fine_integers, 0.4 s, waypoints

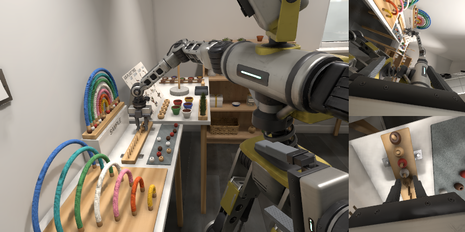R 277 -609 38, 0 0 -100, -88 48 0, 31. L 249 233 329, -9 -96 -25, 6 -26 96, 110. Base. Camera 488 456 587, -31 -85 -42, -93 37 -5
27748,-60915,3768,-16038,27009,72,3145,24861,23276,32859,18266,-39,-1274,11000,0,0,0

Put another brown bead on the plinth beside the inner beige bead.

27158,-60613,6975,-16048,27008,40,3145,24863,23273,32857,18274,-19,-1294,11000,-21,4,-1
